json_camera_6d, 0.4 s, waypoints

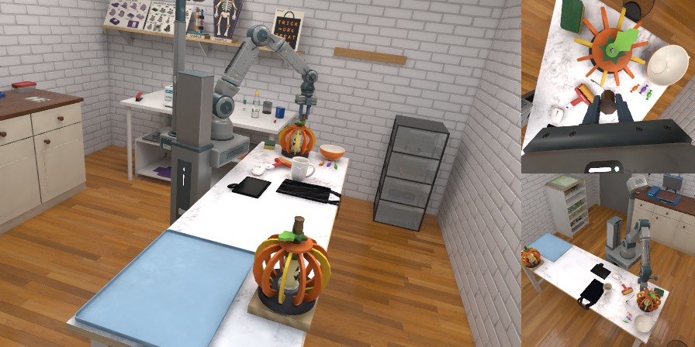R 237 -312 2093, -10 92 39, 96 -1 27, 26. Base. Camera 738, 11 -92 -38
{"arm": {"position": [0.237, -0.312, 2.093], "rotation": [-0.250, -0.399, 0.882, 0.963, -0.006, 0.270], "gripper": 0.026}, "base": [0.000, 0.000, 0.000]}

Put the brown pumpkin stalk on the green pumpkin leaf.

{"arm": {"position": [0.236, -0.328, 2.126], "rotation": [-0.250, -0.399, 0.882, 0.963, -0.006, 0.270], "gripper": 0.000}, "base": [0.000, 0.000, 0.000]}
